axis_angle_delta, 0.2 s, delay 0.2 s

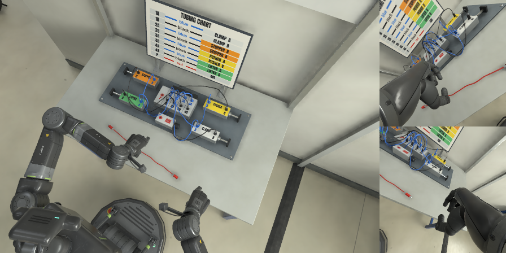R 405 -261 1005, -1 7 -100, 100 9 -1, 13, tips 17 27 107, 17 67 108, 6 44 74, -10 40 66, -21 38 60. L 461 67 950, 0 9 -100, -100 -5 0, 13, tips 18 -27 107, 17 -67 108, 6 -44 74, -10 -40 66, -22 -39 59. Base. Camera 319 -299 2094, 29 20 -93, 57 -82 0

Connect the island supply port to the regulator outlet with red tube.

right position: 3.9 9.1 -1.8; rotation: -0.78 -0.08 -0.62 7.7; gripper: 1.3; thumb: 0.0 0.0 0.0; index: 0.0 0.0 0.0; middle: 0.0 0.0 0.0; little: 0.0 0.0 0.0
left position: 0.7 10.3 1.2; rotation: 0.02 0.00 -1.00 2.1; gripper: 1.3; thumb: -0.1 0.0 0.0; index: 0.0 0.0 0.0; middle: 0.0 0.0 0.0; ring: 0.0 0.0 -0.1; little: 0.0 0.0 0.0
base: 0.0 0.0 0.0
